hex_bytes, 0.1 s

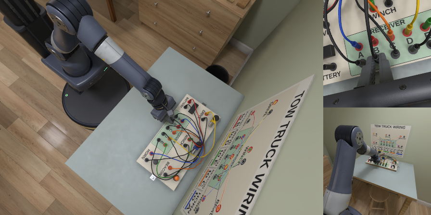R 99 774 192, 45 83 -33, -60 0 -80, 10. Base. Camera 831, 7 95 31, 100 -7 0

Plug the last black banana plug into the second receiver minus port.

8128047EF7FE80B801FF0800800800
